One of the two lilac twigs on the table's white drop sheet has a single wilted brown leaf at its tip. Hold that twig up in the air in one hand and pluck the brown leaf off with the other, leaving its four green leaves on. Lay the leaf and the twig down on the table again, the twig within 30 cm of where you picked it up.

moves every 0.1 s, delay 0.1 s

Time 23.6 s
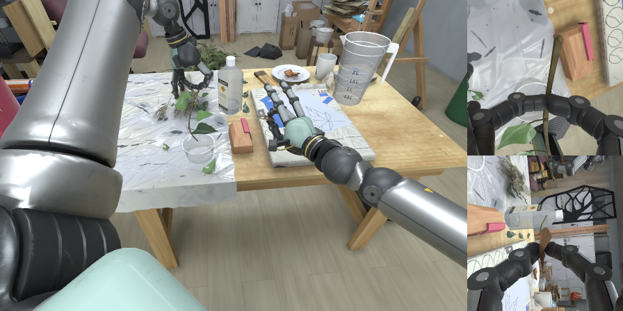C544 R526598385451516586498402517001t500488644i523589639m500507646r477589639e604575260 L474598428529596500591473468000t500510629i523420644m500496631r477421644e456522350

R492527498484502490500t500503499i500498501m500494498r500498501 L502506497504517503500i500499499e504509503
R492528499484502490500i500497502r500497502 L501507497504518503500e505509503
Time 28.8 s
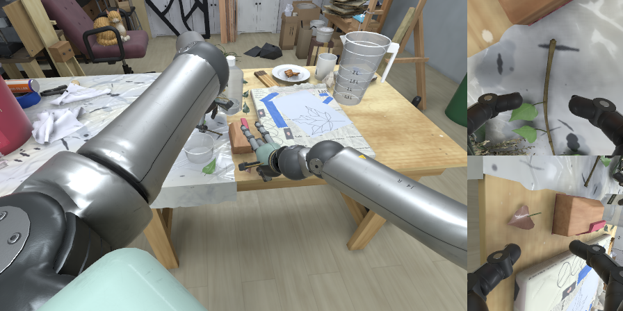C544 R519632383474565571477424561052t500464645i523602629m500534646r477602629e585568273 L478636434503599516460516410044t500532629i523398629m500470631r477398629e487546351

R507469480509511503500 L494461485e507474493
R505476485506508502500 L495470488
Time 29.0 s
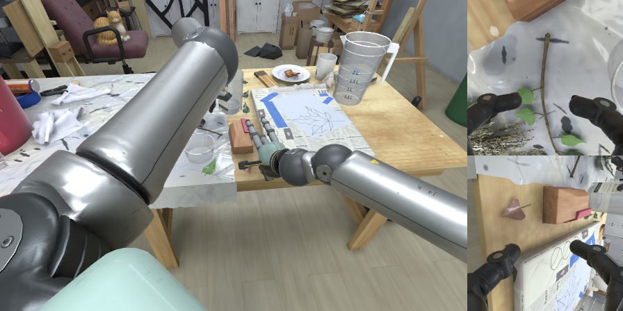C544 R521625379479559578483420557052t500464645i523603629m500534646r477603629e592567271 L477627432503599517460516410045t500533629i523397629m500470631r477397629e491540349

R503482490505506501500 L497478491
R501491494 L498489495
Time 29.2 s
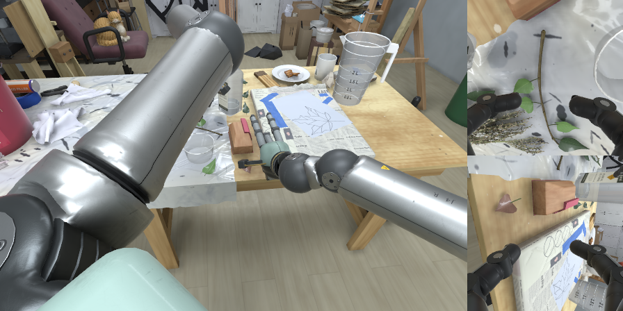C544 R522619376483555582489416554052t500464645i523602629m500534646r477602629e595567269 L476620429503599517460516410045t500533629i523397629m500470631r477397629e493534347

L499496497
R500499499
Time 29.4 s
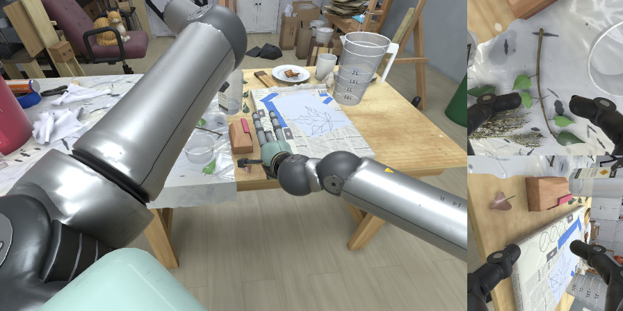C544 R523617375485553583490415552052t500464645i523602629m500534646r477602629e596567269 L475617428503599516460516410045t500533629i523397629m500470631r477397629e493533347

hold
hold
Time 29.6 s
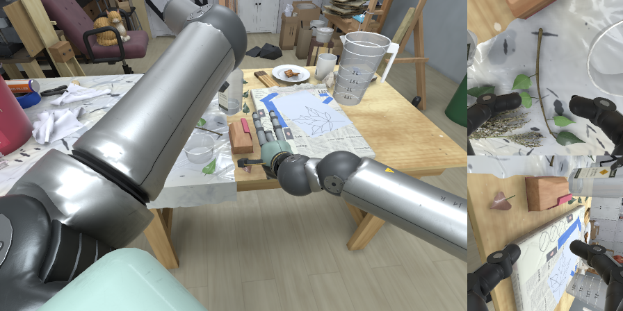C544 R523617375485553583490415552052t500464645i523602629m500534646r477602629e596567268 L475617428503599516460516410045t500533629i523397629m500470631r477397629e493533346

hold
hold
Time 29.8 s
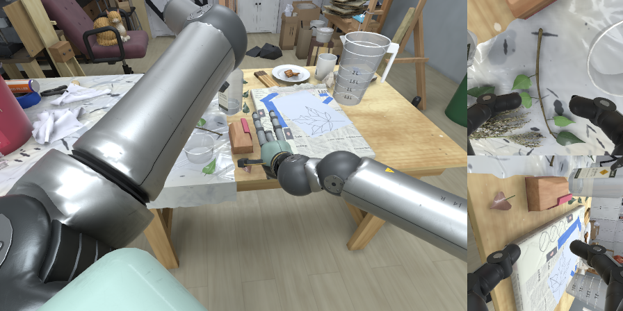C544 R523617375485553583490415552052t500464645i523602629m500534646r477602629e596567269 L475617428503599516460516410045t500533629i523397629m500470631r477397629e494533346

hold
hold
